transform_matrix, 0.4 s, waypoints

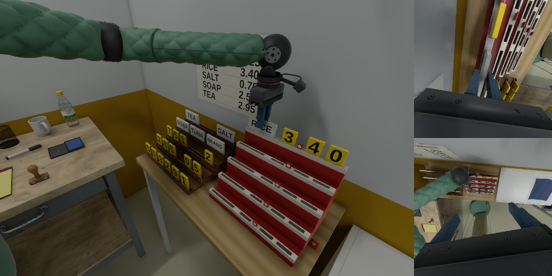R 654 -230 678, 0 0 -100, 0 -100 0, 110. L 746 -129 195, 0 1 -100, -95 30 0, 17. Camera 199 -256 474, 72 45 -53, 51 -86 -3
right matrix: 1.000 0.000 -0.002 0.654 0.000 -1.000 0.000 -0.230 -0.002 0.000 -1.000 0.678; gripper: 0.110
left matrix: -0.301 -0.954 0.001 0.746 -0.954 0.301 0.009 -0.129 -0.009 0.002 -1.000 0.195; gripper: 0.017

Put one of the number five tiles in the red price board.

right matrix: 1.000 0.000 -0.002 0.654 0.000 -1.000 0.000 -0.231 -0.002 0.000 -1.000 0.678
left matrix: -0.301 -0.954 0.002 0.747 -0.954 0.301 0.010 -0.120 -0.010 0.001 -1.000 0.236; gripper: 0.022
